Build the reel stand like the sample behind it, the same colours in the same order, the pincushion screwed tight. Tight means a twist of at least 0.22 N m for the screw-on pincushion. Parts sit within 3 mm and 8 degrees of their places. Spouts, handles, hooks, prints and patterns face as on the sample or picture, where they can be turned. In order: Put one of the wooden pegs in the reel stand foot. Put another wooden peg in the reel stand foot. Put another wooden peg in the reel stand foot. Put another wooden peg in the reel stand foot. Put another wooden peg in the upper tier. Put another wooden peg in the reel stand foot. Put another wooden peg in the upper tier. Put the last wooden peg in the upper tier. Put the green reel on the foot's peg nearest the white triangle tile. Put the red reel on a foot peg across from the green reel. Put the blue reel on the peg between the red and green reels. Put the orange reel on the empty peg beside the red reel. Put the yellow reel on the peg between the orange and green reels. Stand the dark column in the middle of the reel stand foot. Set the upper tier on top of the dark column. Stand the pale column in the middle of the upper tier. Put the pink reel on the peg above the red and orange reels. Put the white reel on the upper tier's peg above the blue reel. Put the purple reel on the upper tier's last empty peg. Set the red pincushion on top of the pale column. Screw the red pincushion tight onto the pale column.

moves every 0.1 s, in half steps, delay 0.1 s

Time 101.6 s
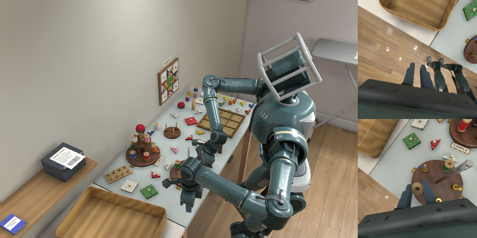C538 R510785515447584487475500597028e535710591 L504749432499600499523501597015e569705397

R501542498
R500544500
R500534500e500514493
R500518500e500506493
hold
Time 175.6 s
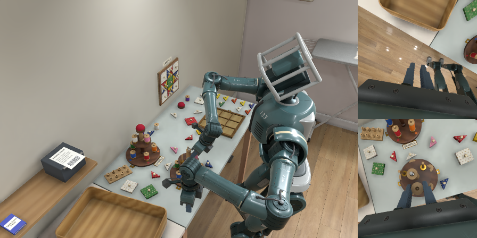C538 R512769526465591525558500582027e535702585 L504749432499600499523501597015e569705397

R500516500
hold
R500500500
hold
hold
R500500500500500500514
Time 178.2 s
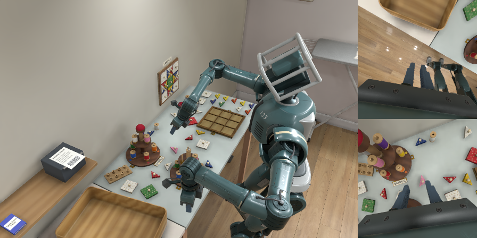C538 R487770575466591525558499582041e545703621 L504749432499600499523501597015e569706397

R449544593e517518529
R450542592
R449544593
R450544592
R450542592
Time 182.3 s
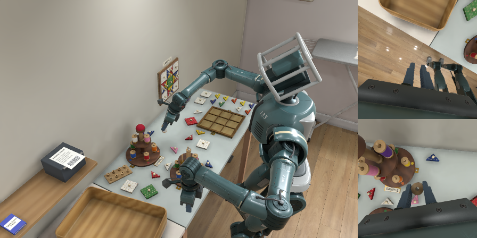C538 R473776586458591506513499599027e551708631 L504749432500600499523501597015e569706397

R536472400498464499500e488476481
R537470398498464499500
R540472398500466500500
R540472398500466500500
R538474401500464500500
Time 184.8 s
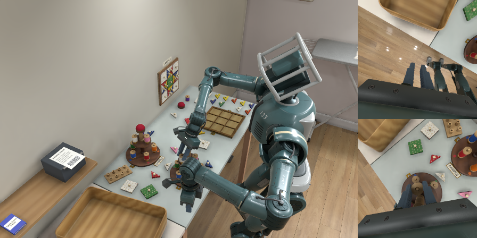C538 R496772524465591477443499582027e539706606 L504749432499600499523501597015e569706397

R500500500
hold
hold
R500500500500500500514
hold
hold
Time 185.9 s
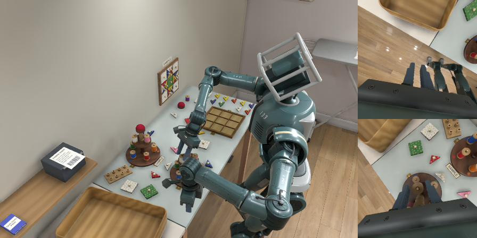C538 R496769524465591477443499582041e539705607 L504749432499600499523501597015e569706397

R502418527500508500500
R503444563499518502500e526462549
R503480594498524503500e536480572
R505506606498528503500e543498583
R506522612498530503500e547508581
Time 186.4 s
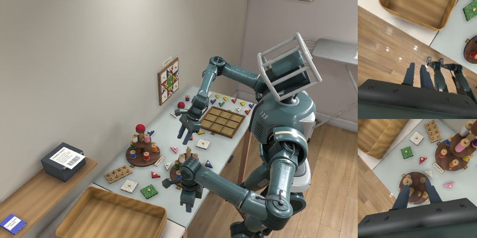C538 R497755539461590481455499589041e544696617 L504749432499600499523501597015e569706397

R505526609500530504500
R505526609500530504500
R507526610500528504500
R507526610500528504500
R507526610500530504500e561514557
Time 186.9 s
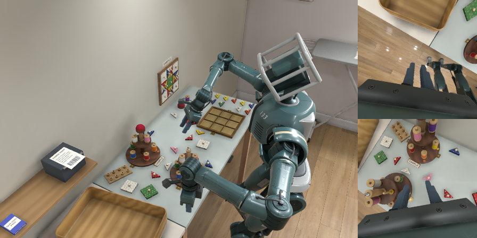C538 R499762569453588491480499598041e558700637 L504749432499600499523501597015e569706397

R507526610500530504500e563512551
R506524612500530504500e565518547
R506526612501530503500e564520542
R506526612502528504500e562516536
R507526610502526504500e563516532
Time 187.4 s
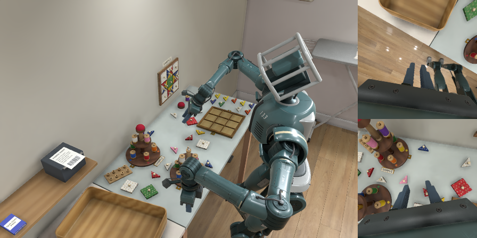C538 R501769599449586505508499600041e575705651 L504749432499600499523501597015e569706397

R506524607501522503500e561518526
R507526610501516503500e565516524 Le501504498
R506524607501508503500e565510521
R508524609502504501500
R506526607500504500500
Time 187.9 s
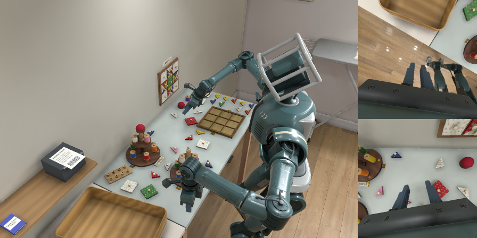C538 R503776628448585513522499597041e592709658 L504749432499600499523501597015e569706397

R506526607
R506524607
R508524609
R506524607502502501500
R507526606e508502503
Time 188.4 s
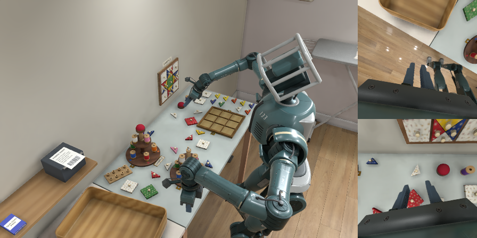C538 R505782657449585513524499597041e603712660 L504749432499600499523501597015e569706397

R506526607e502498501
R508526609500502500500
R506526607
R506526607502502501500
R506526605502502501500
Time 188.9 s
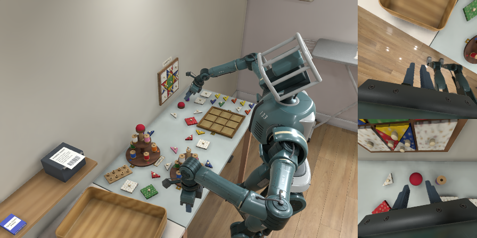C538 R507789686449585514525499597041e603713660 L504749432499600499523501597015e569706397

R507524584
R504522554
R502516527
hold
R501500503
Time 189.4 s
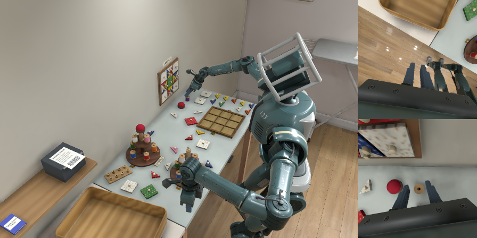C538 R509795701449585515526499597041e596717659 L504749432499600499523501597015e569706397

hold
hold
R500514500
R500526500499502502500
R500534500
R500534500500500500500
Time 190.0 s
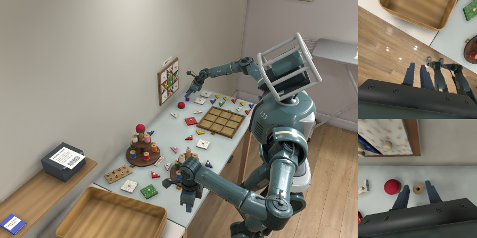C538 R509799702448584515527499596041e595720658 L504749432499600499523501597015e569706397

R500522500
R500510500
hold
hold
R500500500500500500460
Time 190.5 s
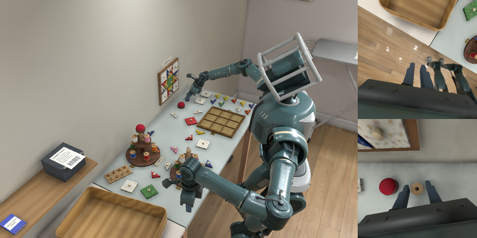C538 R509802702448584515526499597041e593721658 L504749432499600499523501597015e569706397

R500500500500500500460
R500500500500500500464
hold
hold
hold
R500484500
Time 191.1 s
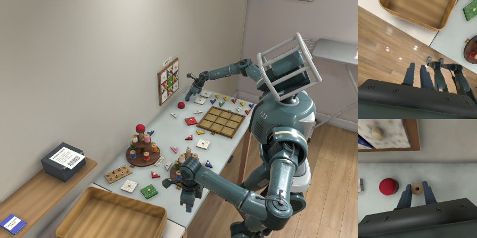C538 R509802702448584515526499597028e593721658 L504749432499600499523501597015e569706397

R501464498
R500434488500496500500
R499418471500490500500
R498430435500480500500
R496456404500470500500
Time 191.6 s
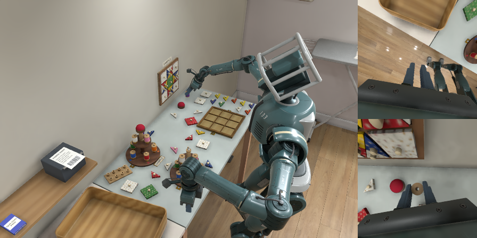C538 R509790699448584513523499597028e599716659 L504749432499600499523501597015e569706397

R494472388500466500500
R496476382498464499500
R496478382498464499500e515490502
R497482383498464499500e508492503
R494482384499464502500e502494501
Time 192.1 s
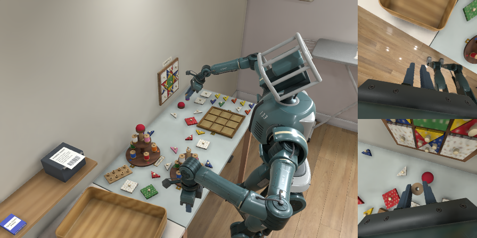C538 R507781670446584498494499600028e607713661 L504749432499600499523501597015e569706397

R496482385498464499500e497498501
R498480386498466499500e488496500
R496480385500466500500e484496499
R496480385499464502500e475494499
R499480384498464499500e468494494
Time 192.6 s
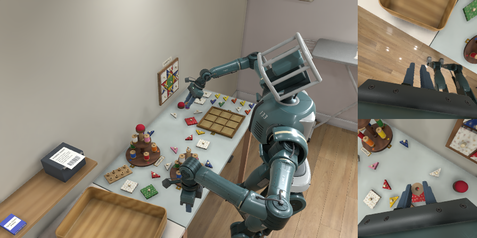C538 R506776639450584480462499593028e605712660 L504749432499600499523501597015e569706397

R499480384498466499500e460490492
R498480386500466500500e451490491
R498480388500464500500e448490489
R500480387500464500500e441492485
R500482387498466499500e441488482
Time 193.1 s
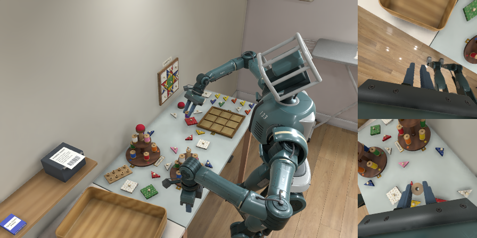C538 R505771609459584465434500575028e594709659 L504749432499600499523501597015e569706397

R500482387497466501500 Le500500500
R500480387499464502500e429488470
R500478387500466500500
R501482388500466500500
R500480387500466500500
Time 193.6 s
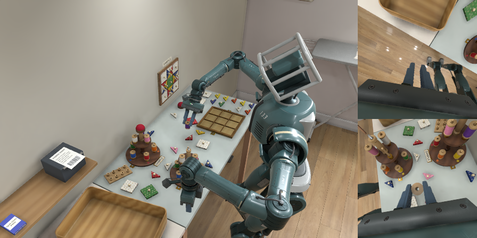C538 R505766578473584454414500551028e576706651 L504749432499600499523501597015e569706397

R500480387500464500500
R500480390500464500500
R501480392497466501500e431494433
R501484400497470501500e440492434
R500492427499478502500e455496447
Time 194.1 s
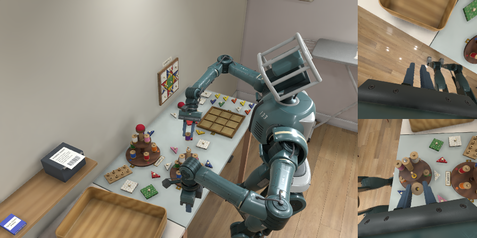C538 R505761548489584447402500521028e556705636 L504749432499600499523501597015e569706397

R500502458500486500500e473508467
R499502483e490504486
Re496504495
hold
hold
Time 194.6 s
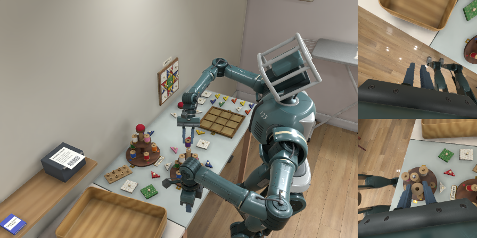C538 R505760537495584446400500509028e550705628 L504749432499600499523501597015e569706397

R502508501
R502516501
R501526503
R499534502
R500544500
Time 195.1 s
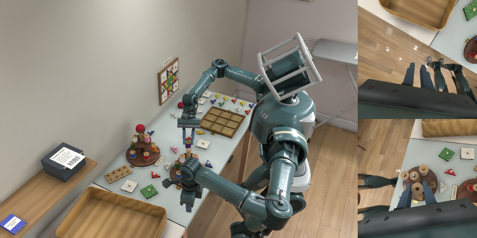C538 R505763538495584446400500509028e550707628 L504749432499600499523501597015e569706397

R503548499
R503536499
R502520501
R500506500502500501500
hold
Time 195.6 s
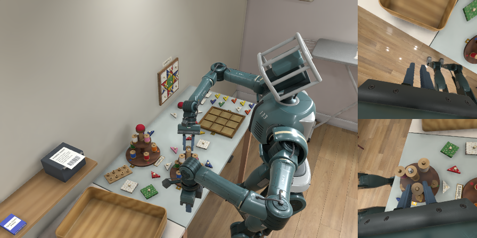C538 R505773538495584446400500509028e549711628 L504749432499600499523501597015e569706397

R500500500
hold
hold
R500500500500500500513
hold
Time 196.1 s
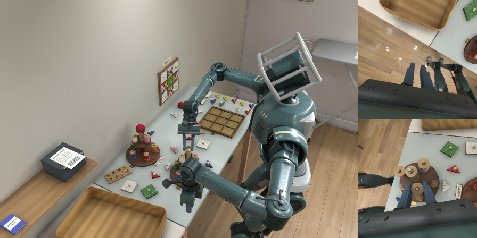C538 R505773538495584446400500509028e549711628 L504749432499600499523501597015e569706397

hold
hold
R500490500
R500474500
R499468521500508500500e514474518
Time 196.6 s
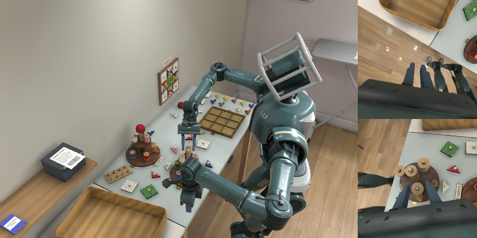C538 R505772538495584446400500509041e549711628 L504749432499600499523501597015e569706397

R496474556500520500500
R493490587500530500500
R493508602500536500500
R492520608500538500522
R490522611500540500500
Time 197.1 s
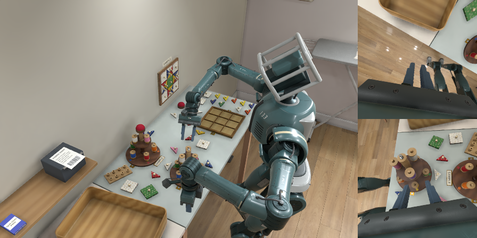C538 R504768557482584449405500532041e563707643 L504749432499600499523501597015e569706397

R493524611500540500500
R493524611500538500500e569504545
R493522611500538500500e562502533
R492522612501538498500e559504530
R492522612501538498500e559510527
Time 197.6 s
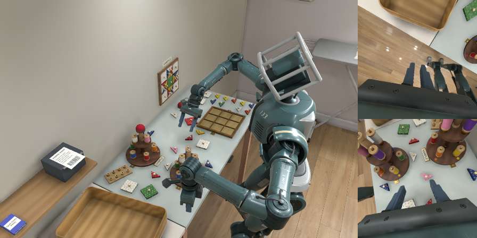C538 R502774584467584457421499561063e577708652 L504749432499600499523501597015e569706397

R492520612500540500500e555508522
R493526613500540500500e552506518
R493524613500540500500
R493522613502540501500
R495522615502538501500
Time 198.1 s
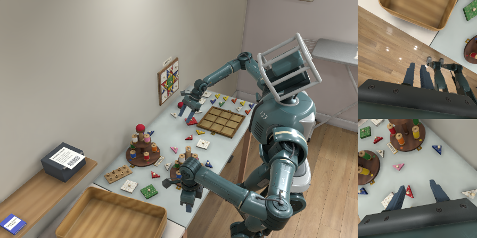C538 R501780614454584472447500585063e591711658 L504749432500600499523501597015e569706397

R495522615500538500500
R493522613500540500500
R495524615501540498500
R496522613501538498500e502500501
R497522616500540500500e500498500
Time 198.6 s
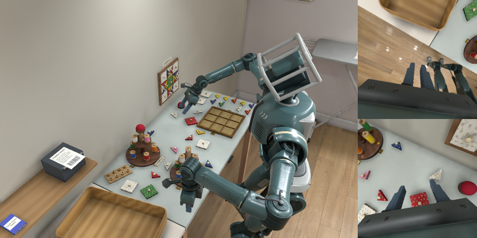C538 R500786644447584490481500598063e598713659 L504749432499600499523501597015e569706397

R495522615502540501500
R496524613502538501500
R496522608500536500500
R500522592500532500500
R500520561503522499500
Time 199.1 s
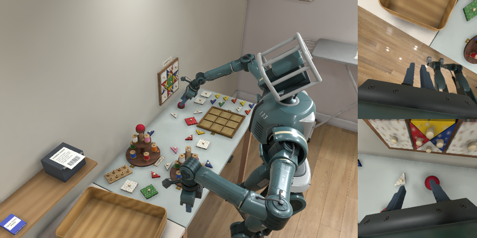C538 R499792674447584509516500599063e595714659 L504749432499600499523501597015e569706397

R498514529503510499500
R498506511500504500500
hold
hold
hold
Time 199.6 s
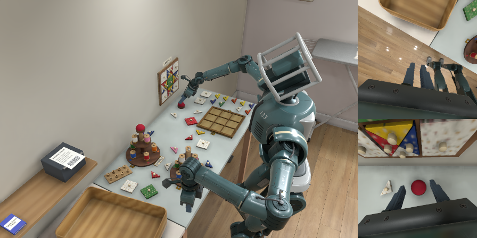C538 R499795683448584515527499596063e593716658 L504749432499600499523501597015e569706397

hold
R501512498
R501524498500498500500
R503538499
R502544501
R500542500
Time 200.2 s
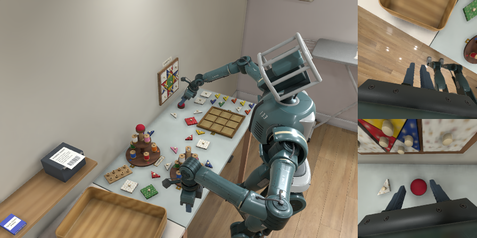C538 R499799683448584515526499597063e591717658 L504749432499600499523501597015e569706397

R498530499
R500516500
R500506500
R500502500
hold
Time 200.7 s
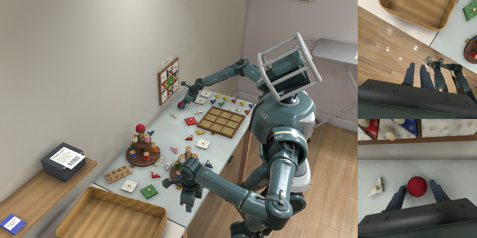C538 R499806683448584515526499597063e589721656 L504749432499600499523501597015e569706397

R500500500500500500460
R500500500500500500460
R500500500500500500460
R500500500500500500460
R500500500500500500490
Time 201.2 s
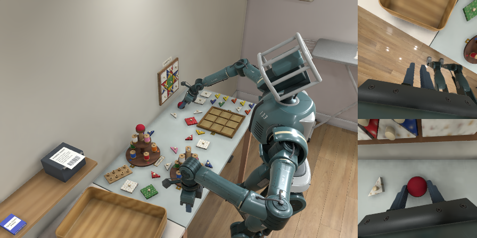C538 R499806683448584515526499597048e589721656 L504749432499600499523501597015e569706397

R500500500500500500490
R500500500500500500490
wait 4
R500484500
R501464498
R500434488500494500500e524466510
R501418475500488500500
R500428451500476500500
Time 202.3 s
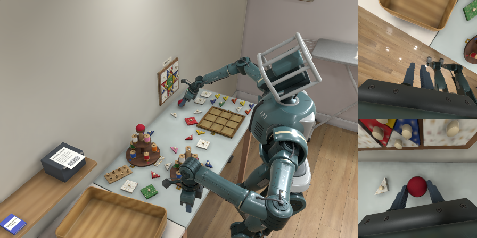C538 R499799682448584514524499597048e591717658 L504749432500600499523501597015e569706397

R501456430500466500500
R499474422500462500500
R501480418500462500500
R499480417500462500500
R501480418498462499500
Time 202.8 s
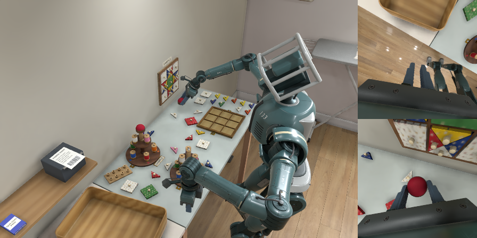C538 R499787664446584499496499600048e598713659 L504749432499600499523501597015e569706397

R501480418498462499500
R501480418500462500500
R501480418500462500500
R503480419498462499500e487494499
R503482419498460499500e480492497
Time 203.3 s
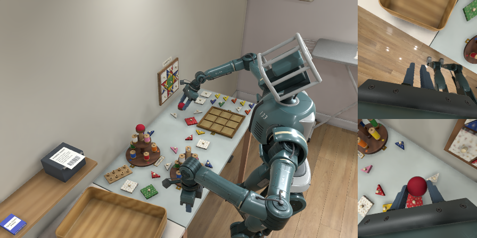C538 R499781643450585480462499592048e598713659 L504749432499600499523501597015e569706397

R503482419500460500500e479492496
R504482418500462500500e477496495
R505480420500462500500e474496493
R505480420498462499500e470496491
R504480422497462501500e469494490
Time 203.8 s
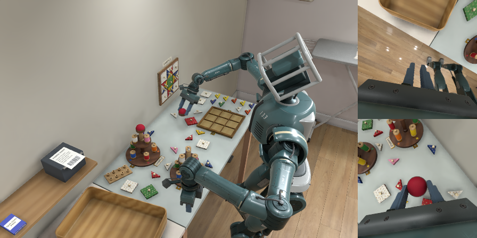C538 R500776621461585464431499573048e592711658 L504749432499600499523501597015e569706397

R504480422500462500500
R506480422500462500500
R506482422500462500500
R505482423500462500500
R506482422500462500500
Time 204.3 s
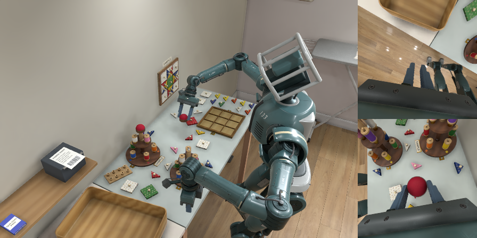C538 R501771598478585451409500541048e579710653 L504749432499600499523501597015e569706397

R505480423498462499500
R505480423498462499500
R505480423500462500500
R507482424500462500500e446488462
R507480424500462500500
